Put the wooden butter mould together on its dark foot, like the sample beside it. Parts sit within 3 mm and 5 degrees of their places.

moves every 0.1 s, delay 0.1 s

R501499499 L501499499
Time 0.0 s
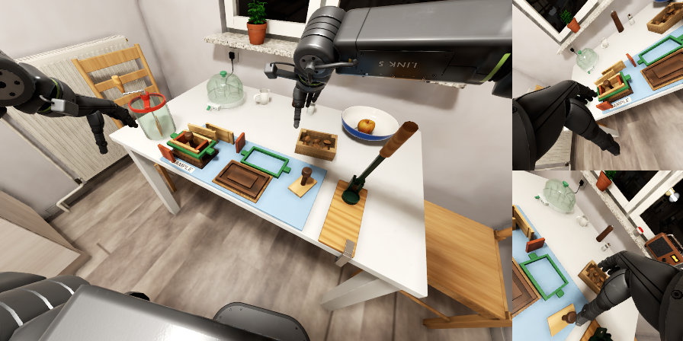C548 R526564357500600500523500597081t513490603i518589604m503590605r489590602l476588586e578513283 L418567338500600500477500403081t513510603i518411604m503410605r489410602l476412586e372554260

R501497499 L501497499
R501493499e499494501 L501492499e500493501
R501485498e499486501 L501485499e500485500
R501477498e499479501 L501477498e500478500
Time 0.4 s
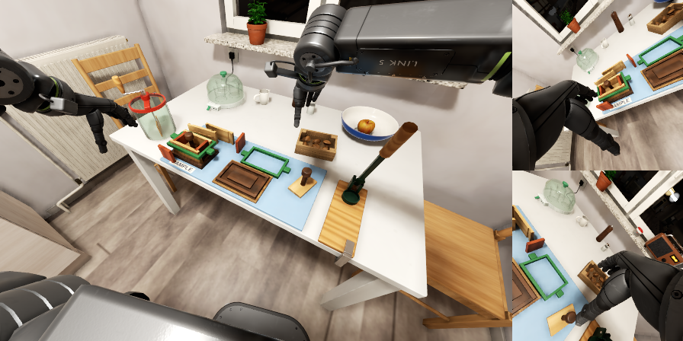C548 R526563357500600500523500597081t513490603i518589604m503590605r489590602l476588586e578513283 L418567338500600499477499403081t513510603i518411604m503410605r489410602l476412586e372555260

R501471498e499475500 L501471498e500474502
R501470499e499474500 L500469498e500474502
R500470499e499474500 L500470499e500473502
R500473499e499475501 L501472499e500474501
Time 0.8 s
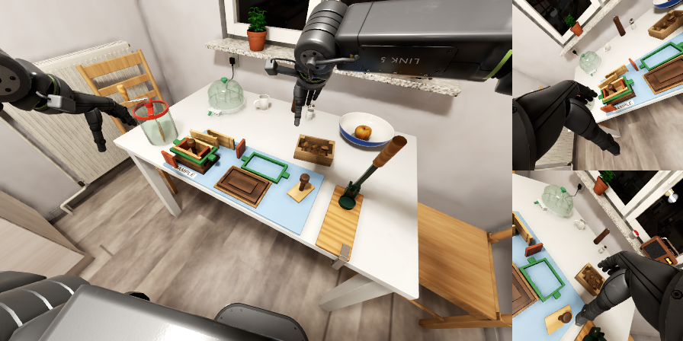C548 R526562357500600500523500597081t513490603i518589604m503590605r489590602l476588586e578513283 L418566338500600500477500403081t513510603i518411604m503410605r489410602l476412586e372555261

R500474498e499475501 L501473499e500474501
R501474498e500475501 L501474499e500474501
R501473498e500474501 L501473498e500473501
R501472499e499473501 L501472498e500472500
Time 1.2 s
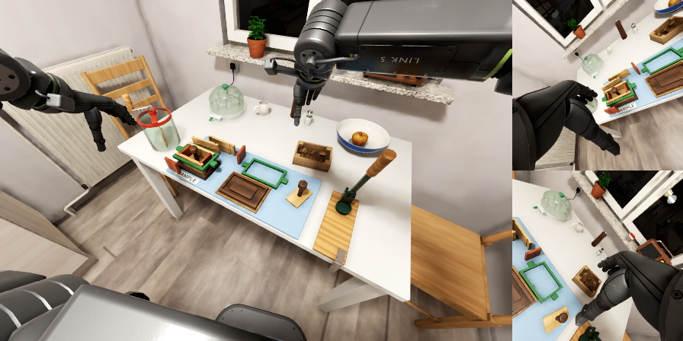C548 R526562357500600500523500597081t513490603i518589604m503590605r489590602l476588586e578513283 L418565338500600499477499403081t513510603i518411604m503410605r489410602l476412586e372555261

R501473499e499473501 L501472498e500472500
R501472499e499473501 L501472499e500472501
R501472498e499473501 L501472499e500472501
R501475498e500474501 L501475499e500473500
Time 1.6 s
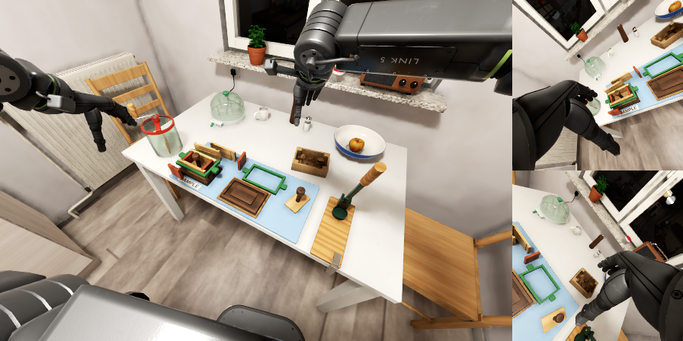C548 R526562357500600500523500597081t513490603i518589604m503590605r489590602l476588586e578514283 L418566338500600499477499403081t513510603i518411604m503410605r489410602l476412586e372555261

R501481498e500478502 L501481499e500476498
R501489499 L501489498
hold
hold
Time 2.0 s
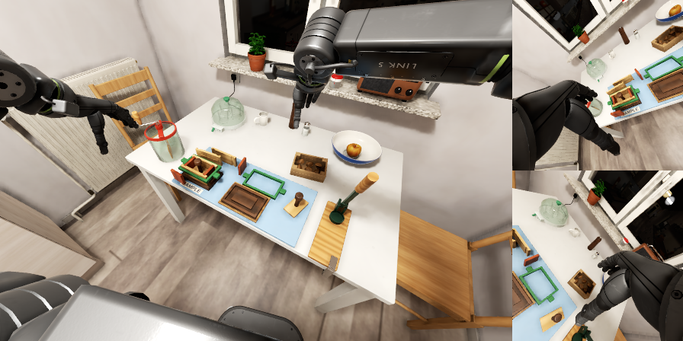C548 R526564357500600500523500597081t513490603i518589604m503590605r489590602l476588586e578513283 L418568338500600499477499403081t513510603i518411604m503410605r489410602l476412586e372555260

hold
hold
hold
B501503499
R501499498 B502509496
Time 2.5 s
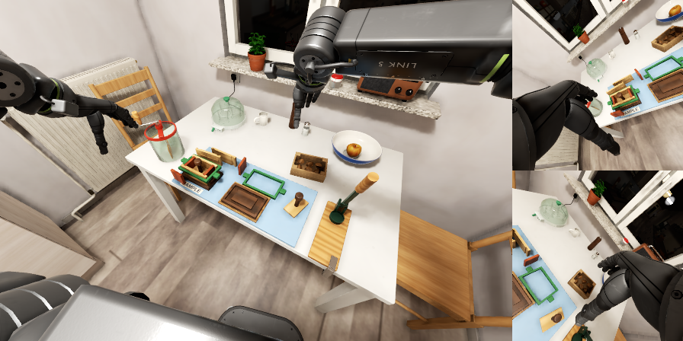C548 R526564357500600500523500597081t513490603i518589604m503590605r489590602l476588586e578513283 L418567338500600499477499403081t513510603i518411604m503410605r489410602l476412586e372554260

B504517493
B506524490
B508531487
B510538484
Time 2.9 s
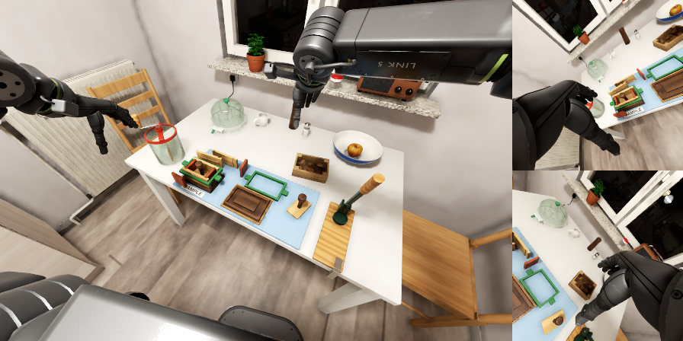C548 R526564357500600500523500597081t513490603i518589604m503590605r489590602l476588586e578513283 L418567338500600500477500403081t513510603i518411604m503410605r489410602l476412586e373554259

B511544481
B513549479
L499499499 B514553477
B515556476
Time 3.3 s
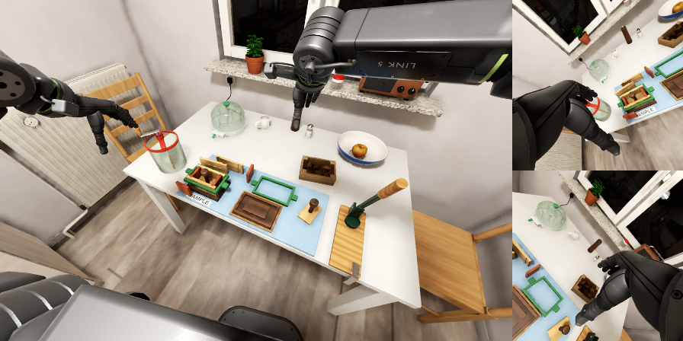C548 R526564357500600500523500597081t513490603i518589604m503590605r489590602l476588586e580513283 L418567338500600500477499403081t513510603i518411604m503410605r489410602l476412586e374554258

B515559475
B516561474
B516561474
B516561474
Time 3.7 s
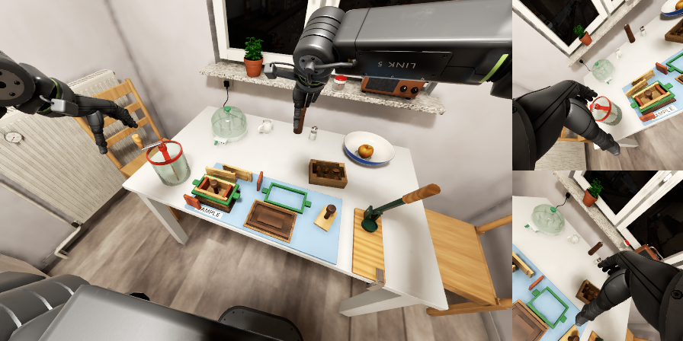C548 R526564357500600500523500597081t513490603i518589604m503590605r489590602l476588586e580513283 L418567338500600499477499403081t513510603i518411604m503410605r489410602l476412586e375554258

B516560475
B515558475
B514554477
B513550478
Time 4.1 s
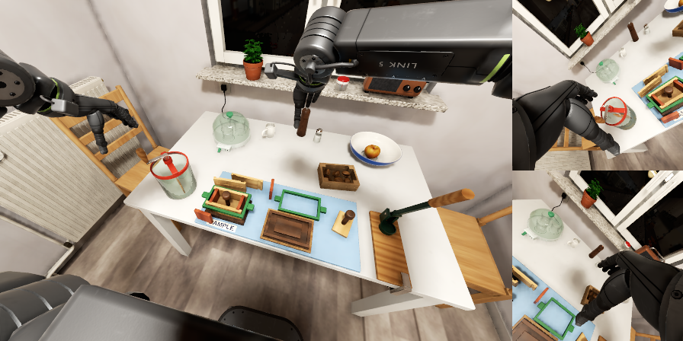C548 R526564357500600500523500597081t513490603i518589604m503590605r489590602l476588586e581513282 L418567338500600499477499403081t513510603i518411604m503410605r489410602l476412586e375554258

B512546481
B510540483
B509534485
B507527488
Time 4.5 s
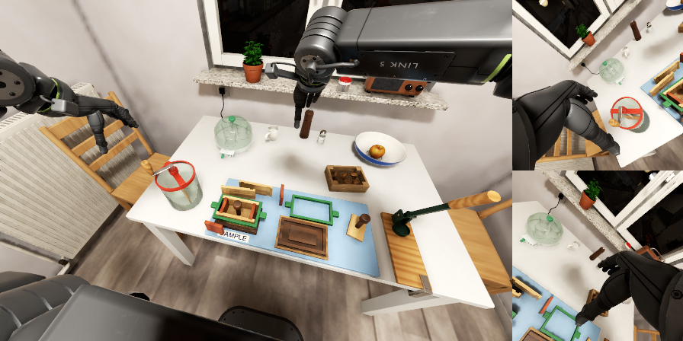C548 R527564356500600500523500597081t513490603i518589604m503590605r489590602l476588586e580513282 L418567338500600499477499403081t513510603i518411604m503410605r489410602l476412586e374554258

B505520492
B503513495
hold
hold
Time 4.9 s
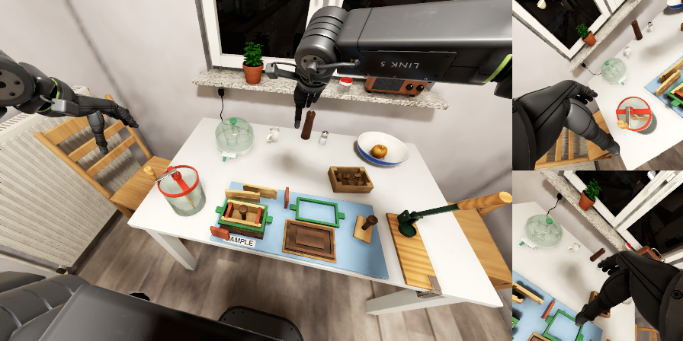C548 R527564356500600500523500597081t513490603i518589604m503590605r489590602l476588586e580513282 L418567338500600499477499403081t513510603i518411604m503410605r489410602l476412586e373554260

hold
hold
hold
hold
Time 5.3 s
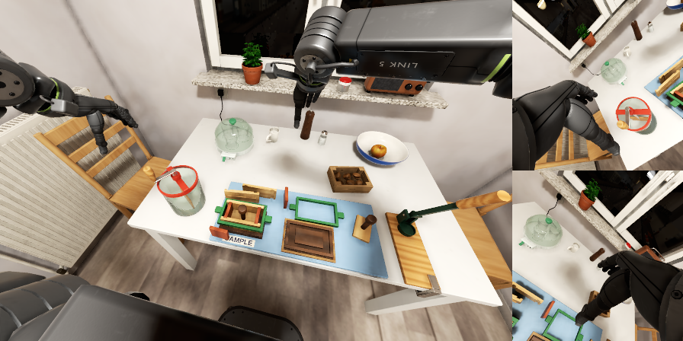C548 R526564357500600500523500597081t513490603i518589604m503590605r489590602l476588586e578513283 L418567338500600500477499403081t513510603i518411604m503410605r489410602l476412586e372554260

hold
Li501500500r500507501l500501501
Lm501500500r500532497l501517506
Li502500500m502500500r501553476l505544499
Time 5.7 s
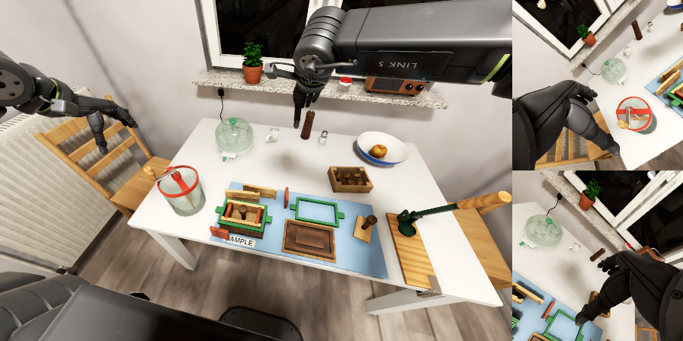C548 R526564357500600500523500597081t513490603i518589604m503590605r489590602l476588586e578513283 L418567338500600499477499403081t513510603i518411604m503410605r489412602l476412586e372554260

Lr502545460l506552476
Lr501522459l504534460
Lr501504477l501511470
Ll500499486
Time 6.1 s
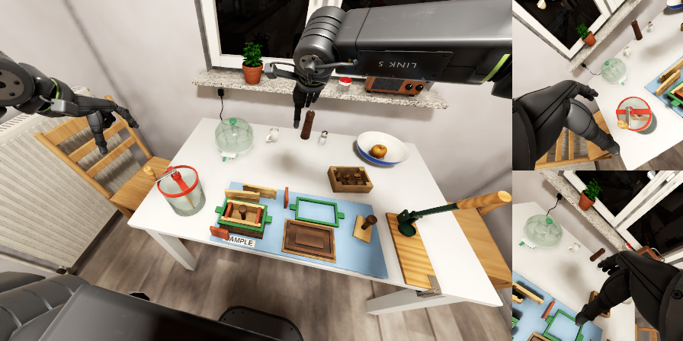C548 R526564357500600500523500597081t513490603i518589604m503590605r489590602l476588586e578513283 L418567338500600499477499403081t513510603i520411604m505410605r491467565l482468566e372554260

Lr500499497l500500495
Lr500500498l500500497
Ri501500500r500493501l500499501
Rm501500500r500468497l501483506
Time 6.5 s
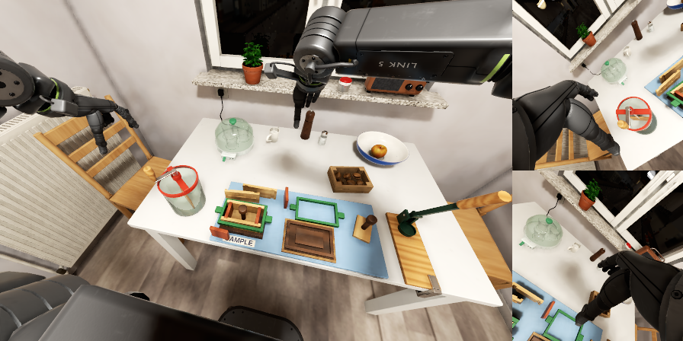C548 R526564357500600500523500597081t513490603i518589604m503590605r489590602l476588586e578513283 L418567338500600499477499403081t513511603i520411604m505410605r492466556l482468551e372554260

Ri502500500m502500500r501447475l505457499
Rr502456458l506448476
Rr501478462l504466460
Rr500497479
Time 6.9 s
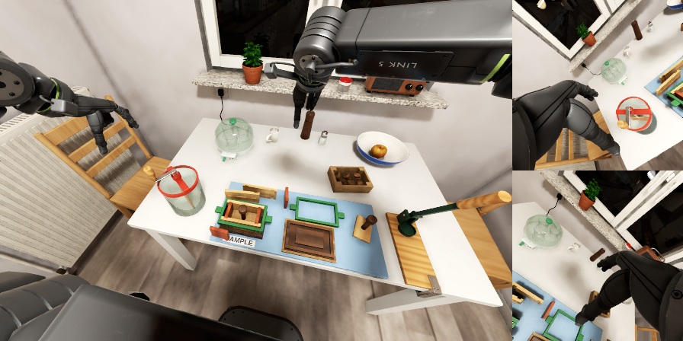C548 R526564357500600500523500597081t513490603i520589604m505590605r491535570l482536575e578513283 L418567338500600499477499403081t513511603i520411604m505410605r492466555l482467551e372554260

Rr500500492l500501485
Rr501500496l500500496
R501500498500500501500r501500498l500500498
R499502496499501504500
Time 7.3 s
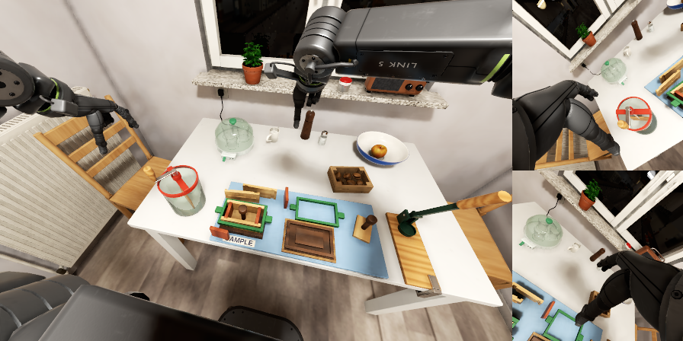C548 R526564357500600500523500597081t513489603i520589604m505590605r492534557l482533551e578513283 L418567338500600499477499403081t513511603i520411604m505410605r492466555l482467551e372554260

R496505493496503510500r500500499e504503500
R491508490493506518500e508503498
R486510485490509527500e512505497
R481510482486513536500e517507496
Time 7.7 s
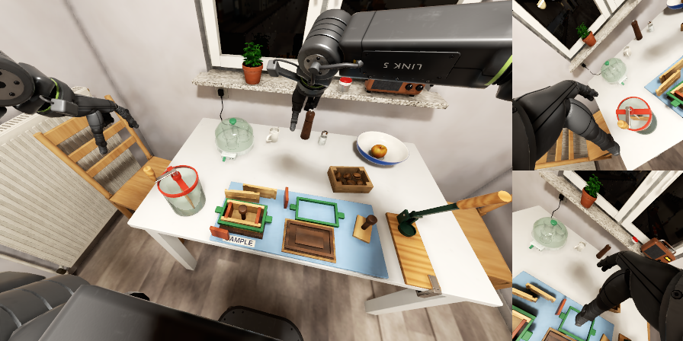C548 R523566354486599495527509596081t513489603i520589604m505590605r492534556l482533550e580514283 L418567338500600499477499403081t513511603i520411604m505410605r492466555l482467551e372554260

R477506479482518544500e521510494
R475498479478524551500e525513493
R476488481473530558500e528514490
R481477488469537563500e531516488
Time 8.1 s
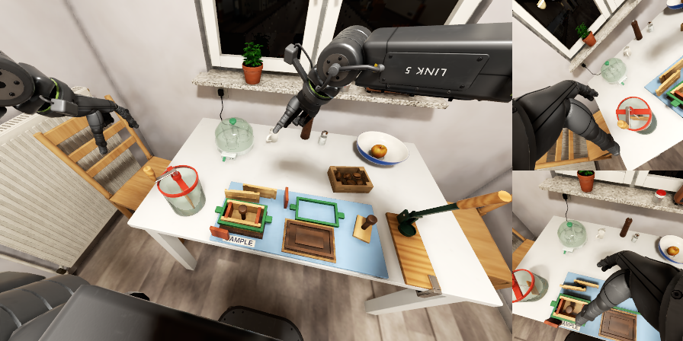C548 R513567348435575485533545583081t513489603i520589604m505590605r492534555l482533550e586516280 L418567338500600499477499403081t513511603i520411604m505410605r492466555l482467551e372554260

R492467497463543567500e532518486
R507461509458548570500e534520483
R526461520453553573500e534522481
R547469530448557574500e534522478
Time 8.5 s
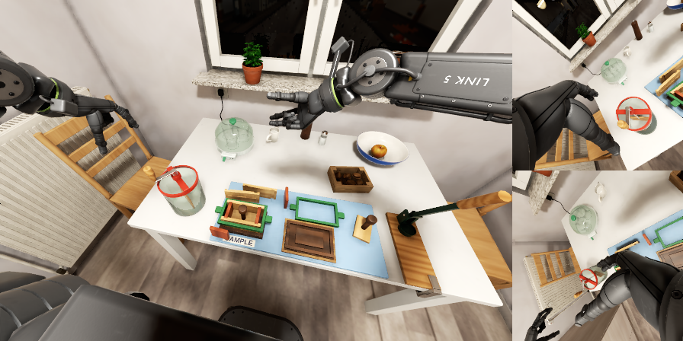C548 R509553349401502515507592538081t513489603i520589604m505590605r492534555l482533550e597521275 L418567338500600499477499403081t513511603i520411604m505410605r492466555l482467551e372554260

R569483534444559574500e533523476
R586503533442560573500
R598526525440561571500
R600548511440561568500e527523471
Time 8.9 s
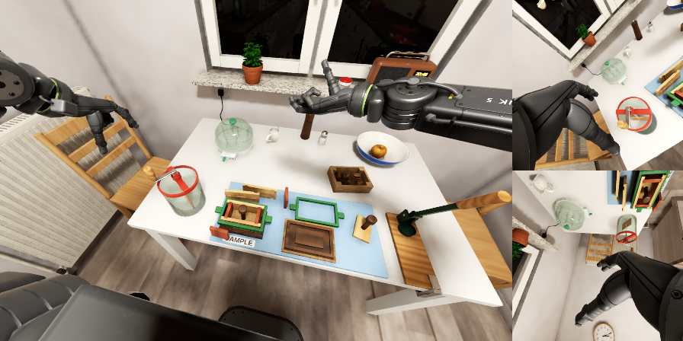C548 R535548363460468586435576498081t513489603i520589604m505590605r492534555l482533550e609529267 L418567338500600499477499403081t513511603i520411604m505410605r492466555l482467551e372554260

R596566492441560564500e525522469
R588575473443559561500e522521469
R587567456447560561500
R585552444453562560500
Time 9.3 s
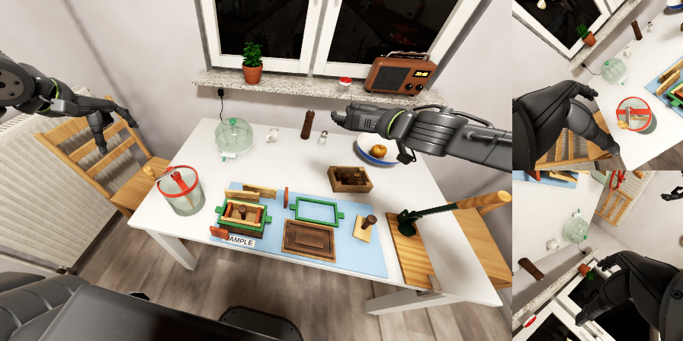C548 R570572360532535588405513529081t513489603i520589604m505590605r492534555l482533550e618537256 L418567338500600499477499403081t513511603i520411604m505410605r492466555l482467551e372554260

R575539435459561557500
R557531433465555551500
R539525437470547544500
R524518445474539537500
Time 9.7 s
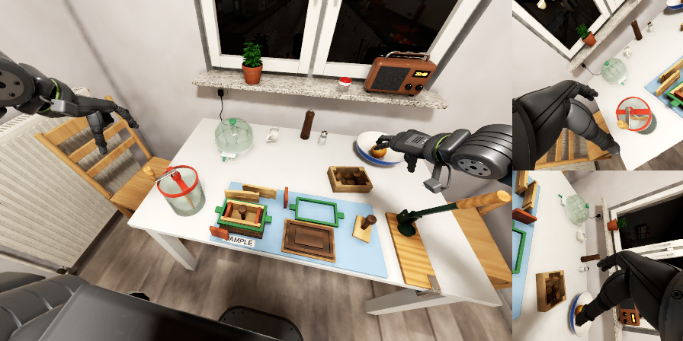C548 R594588336530590531449488585081t513489603i520589604m505590605r492534555l482533550e625543238 L418567338500600499477499403081t513511603i520411604m505410605r492466555l482467551e372554260

R514512456479530529500
R507508467485521521500
R504504480491513512500
hold
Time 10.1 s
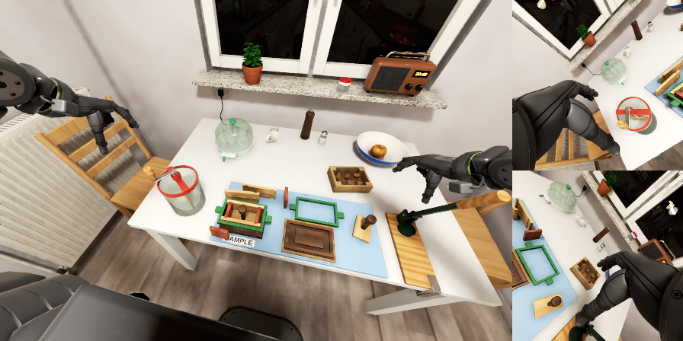C548 R598593322505600504483497598081t513489603i520589604m505590605r492534555l482533550e627546227 L418567338500600499477499403081t513511603i520411604m505410605r492466555l482467551e372554261

hold
R500499499
hold
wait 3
R500499498
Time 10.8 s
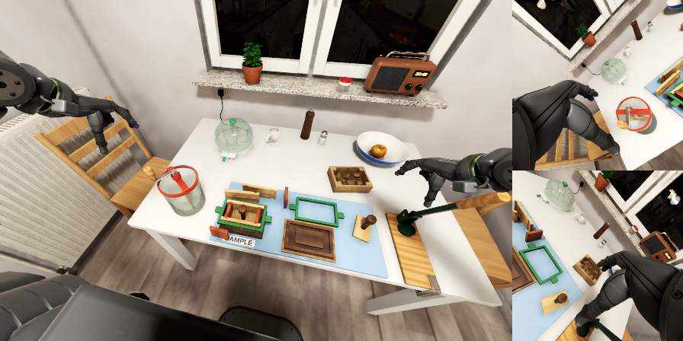C548 R599594319500600500488500599081t513489603i520589604m505590605r492534555l482533550e627547225 L418567338500600499477499403081t513511603i520411604m505410605r492466555l482467551e372554260

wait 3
R500499499
hold
L500501499500499499500
L499503499500498498500
L498506499500498497500e501506498
L498508500499497496500e501509500
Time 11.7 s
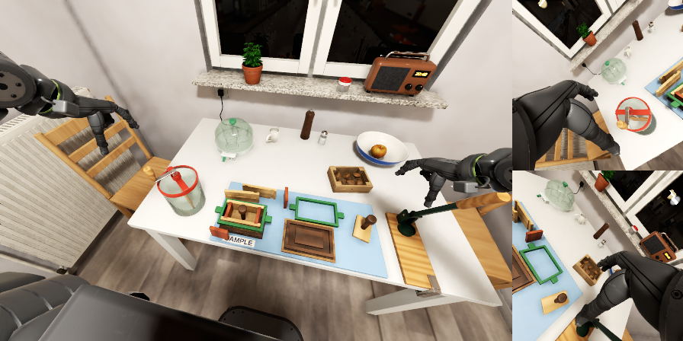C548 R599594319500600500488500599081t513489603i520589604m505590605r492534555l482533550e627547225 L418568338501600499479500402081t513511603i520411604m505410605r492466555l482467551e372555260

L499510500499496495500e501511500
L500512501499495494500e501513499
L502514502499495493500e501515499
L505516503499496491500e502518500
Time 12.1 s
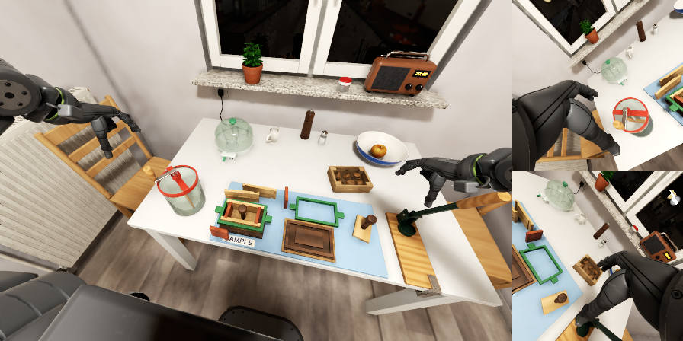C548 R599593319500600500488500599081t513489603i520589604m505590605r492534555l482533550e627547225 L418572339508600498483499401081t513511603i520411604m505410605r492466555l482467551e372558260

L509519504498496490500e503521502
L514521505498496489500e505522506
L520522506498497488500e506526507
L526522507498498487500e508527511
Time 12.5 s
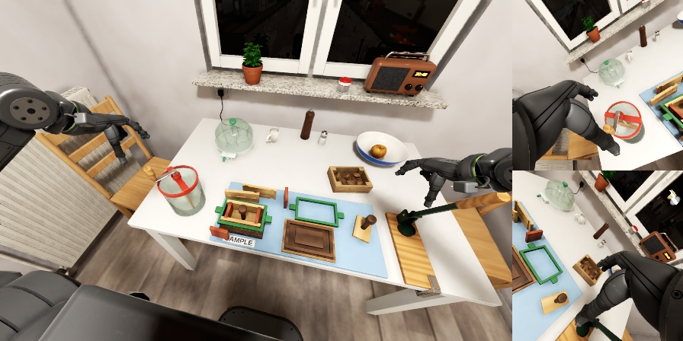C548 R599594319500600500488500599081t513489603i520589604m505590605r492534555l482533550e627547225 L421578340518598497488499401081t513511603i520411604m505410605r492466555l482467551e373565260

L534520508498500486500e510526515
L542519509498502486500e513526521
L551517510498504487500e515525526
L558514509498506488500e519523532
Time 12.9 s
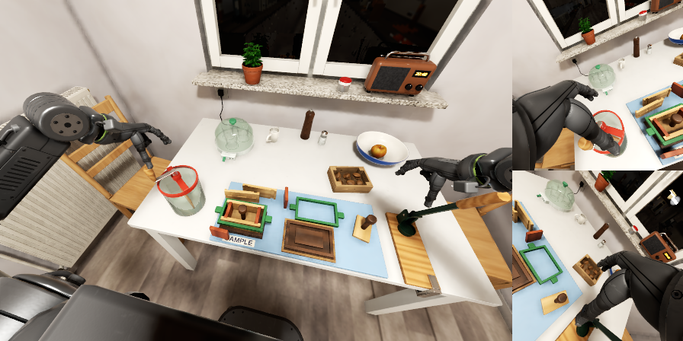C548 R599593319500600500488500599081t513489603i520589604m505590605r492534555l482533550e627547225 L434586344535593493488498401081t513511603i520411604m505410605r492466555l482467551e376574265

L565509508498508489500e521520536
L570505505499510490500e524515540
L574501501500511492500e526509543
L576498497500512494500e526501544
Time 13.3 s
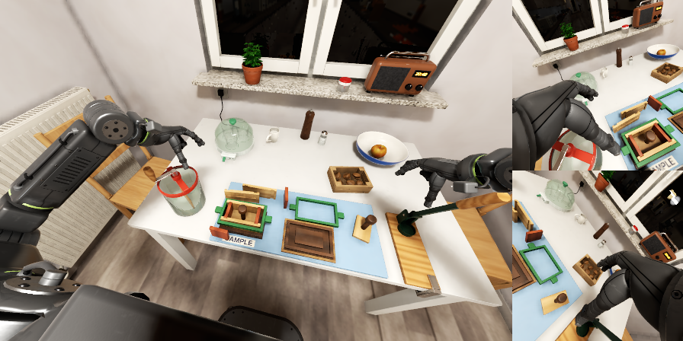C548 R599594319500600500488500599081t513489603i520589604m505590605r492534555l482533550e627547225 L457589346545588487478497403081t513511603i520411604m505410605r492466555l482467551e383581277

L575496493501513496500e527493545
L572495489502514499500e528486545
L567496486503514502500e527479543
L560497484504513505500e527472541
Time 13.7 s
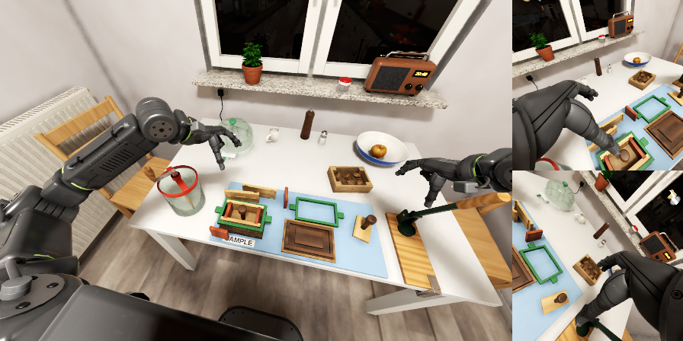C548 R599594319500600500488500599081t513489603i520589604m505590605r492534555l482533550e627547225 L483588344545587481462499407081t513511603i520411604m505410605r492466555l482467551e393580293

L552499483505512507500e526467537
L543501483506511509500e523463532
L533503485507509510500e523461527
L524505489507507512500e521458523
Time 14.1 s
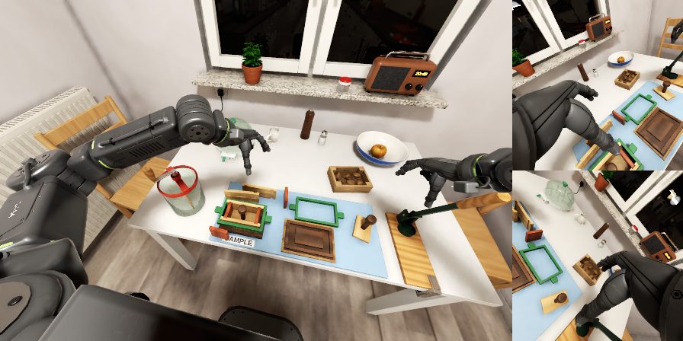C548 R598594319500600500488500599081t513489603i520589604m505590605r492534555l482533550e626547225 L501588338534592480450500414081t513511603i520411604m505410605r492466555l482467551e402569306

L515507492507505512500e517457517
L507508496507504513500e515457514
L501507500508503512500e512458508
Re500500501 L496507503508501512500e513463506
